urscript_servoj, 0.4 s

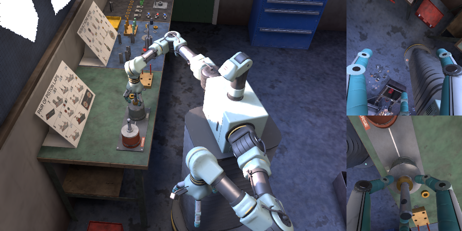R joints 84 79 -92 113 116 -99 133, 390 -437 127, 2 1 -100, 37 -93 0, 52, tips 0 -34 146, 30 17 146, -29 17 146. L joints 137 73 -100 123 -117 146 -49, 305 367 385, 0 0 -100, 72 -70 0, 142, tips 0 82 147, 71 -41 147, -71 -41 147. Torso joints 388. Base. Camera 533 850 1390, -19 -65 -73, -97 25 2
servoj([1.4709, 1.3806, -1.6036, 1.9789, 2.0243, -1.7285, 2.3289]) # right
rq_move(161) # right
set_thumb([0.000, -0.034, 0.146]) # right
set_index([0.030, 0.017, 0.146]) # right
set_middle([-0.029, 0.017, 0.146]) # right
servoj([2.3967, 1.2784, -1.7386, 2.1399, -2.0420, 2.5549, -0.8483]) # left
rq_move(0) # left
set_thumb([0.000, 0.082, 0.147]) # left
set_index([0.071, -0.041, 0.147]) # left
set_middle([-0.071, -0.041, 0.147]) # left
set_torso([0.388])
set_base([0.000, 0.000, 0.0000])

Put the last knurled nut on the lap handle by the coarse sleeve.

servoj([1.6181, 1.3868, -1.5518, 1.9853, 2.2398, -1.9618, 2.4271]) # right
rq_move(160) # right
set_thumb([0.000, -0.035, 0.146]) # right
set_base([0.000, 0.000, -0.0003])
